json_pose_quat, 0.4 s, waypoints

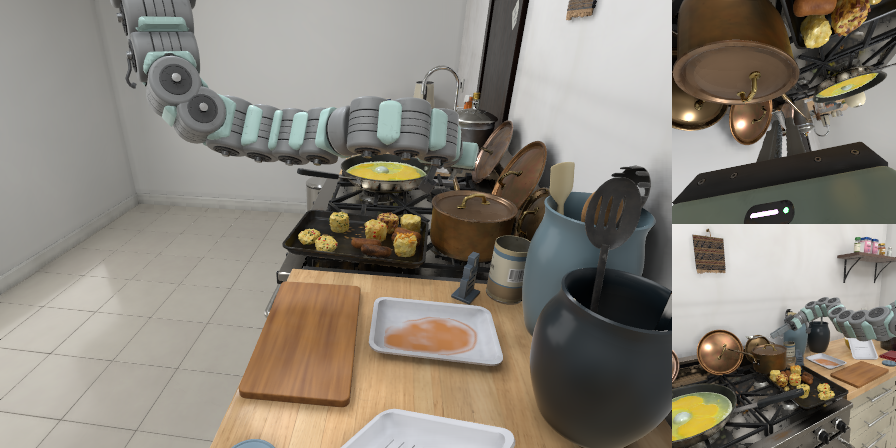R 709 143 218, 27 84 -47, -95 31 0, 10. Base. Camera 567 -799 503, -13 89 -43, 99 14 0
{"arm": {"position": [0.709, 0.143, 0.218], "rotation": [0.418, -0.505, 0.693, 0.302], "gripper": 0.010}, "base": [0.000, 0.000, 0.000]}

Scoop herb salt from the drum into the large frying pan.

{"arm": {"position": [0.670, 0.217, 0.214], "rotation": [0.393, -0.557, 0.650, 0.336], "gripper": 0.000}}
